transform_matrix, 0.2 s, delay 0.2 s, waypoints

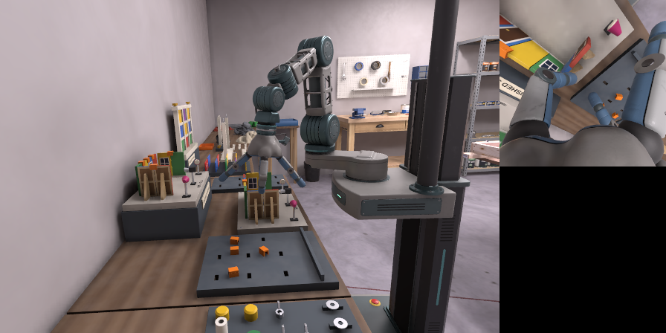R 431 153 130, 11 1 -99, -1 100 1, 36, tips 0 -27 158, 123 0 139, 0 27 158, -123 0 139. Base. Camera 421 988 402, 5 -97 -24, -100 -4 -5
matrix: -0.994 -0.014 0.113 0.431 -0.012 1.000 0.014 0.153 -0.113 0.012 -0.994 0.130; gripper: 0.036; thumb: 0.000 -0.027 0.158; index: 0.123 0.000 0.139; middle: 0.000 0.027 0.158; ring: -0.123 0.000 0.139
base: 0.000 0.000 0.000

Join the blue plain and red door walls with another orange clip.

matrix: -0.993 0.106 0.053 0.480 0.107 0.994 -0.002 0.226 -0.053 0.004 -0.999 0.093; thumb: 0.000 -0.028 0.157; ring: -0.124 0.000 0.139
base: 0.000 0.000 -0.001
